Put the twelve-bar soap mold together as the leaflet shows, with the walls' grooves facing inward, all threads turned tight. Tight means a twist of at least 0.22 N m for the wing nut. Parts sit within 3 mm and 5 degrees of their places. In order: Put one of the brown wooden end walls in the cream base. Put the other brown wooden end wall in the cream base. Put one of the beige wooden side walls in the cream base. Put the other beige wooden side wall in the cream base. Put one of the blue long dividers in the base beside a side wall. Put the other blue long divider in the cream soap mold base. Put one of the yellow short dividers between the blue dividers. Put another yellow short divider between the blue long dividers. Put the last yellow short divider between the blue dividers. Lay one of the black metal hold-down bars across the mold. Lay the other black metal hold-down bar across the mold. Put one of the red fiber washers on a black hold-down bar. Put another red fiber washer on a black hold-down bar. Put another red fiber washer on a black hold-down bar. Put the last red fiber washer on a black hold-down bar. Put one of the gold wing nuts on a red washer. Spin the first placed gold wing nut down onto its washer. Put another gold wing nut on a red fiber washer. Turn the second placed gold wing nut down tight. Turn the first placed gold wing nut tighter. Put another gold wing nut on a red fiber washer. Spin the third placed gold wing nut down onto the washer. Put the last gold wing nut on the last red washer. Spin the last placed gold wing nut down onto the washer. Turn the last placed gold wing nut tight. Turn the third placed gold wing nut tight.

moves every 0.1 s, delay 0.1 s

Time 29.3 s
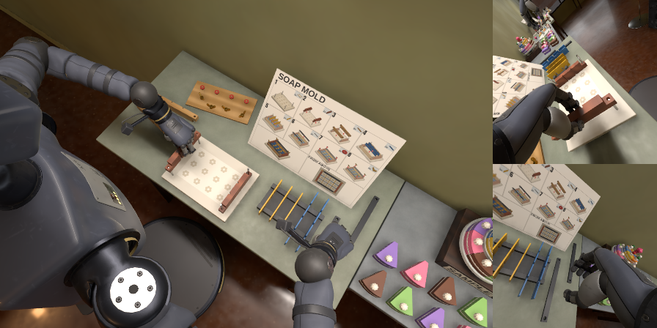C567 R555713288500600500574500568036t515521625i521573625m504572625r488573622l473575609e524636196 L454737363501600499418501557013t515468625i524440626m507441626r489457556l478458551e361674402

L500518501
L500518501500500500500
L499518500
L499516500
L500513500
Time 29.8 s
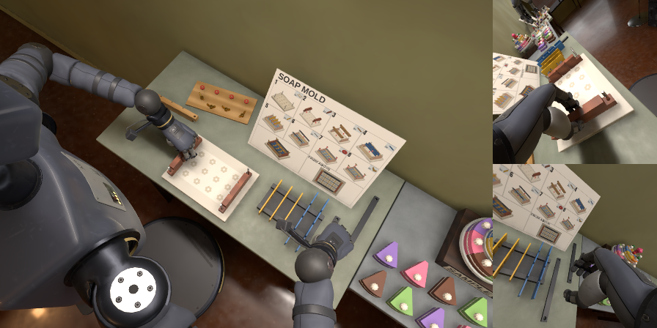C567 R555713288500600500574500568036t515521625i521573625m504572625r488573622l473575609e524636196 L453747363500600499418501558013t515468625i524440626m507440626r489457556l478458551e361678400

L500509500499500500500
L500505500
hold
L499501500
hold
L499501500500500501500
hold
